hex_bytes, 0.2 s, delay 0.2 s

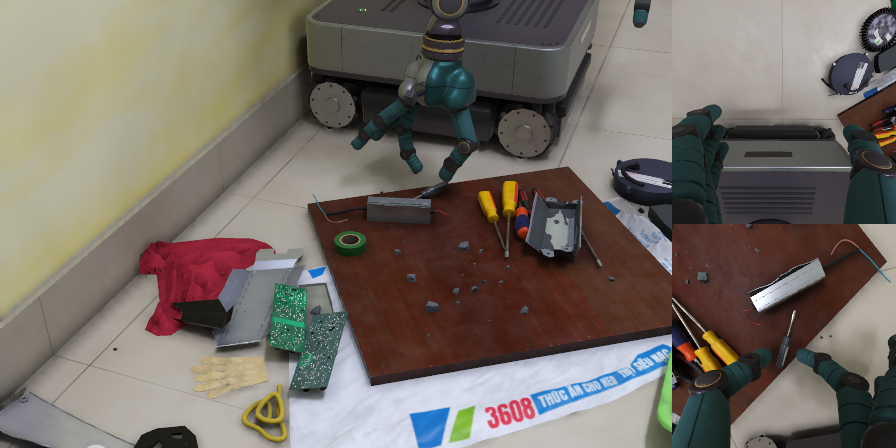R 177 869 1646, -7 99 -10, -81 0 58, 42, tips 0 -36 232, 37 164 206, 0 34 235, -37 164 206. L 683 625 1958, 0 100 0, -39 0 -92, 202, tips 0 120 232, 37 -117 234, 0 -117 234, -37 -117 234. Camera 963, -1 52 85, 100 3 0

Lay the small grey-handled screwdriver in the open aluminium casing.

7F07FE8157E78038AECA9800800800800800800800800800800800800800800800800800800000800800800800800800800800800800800800
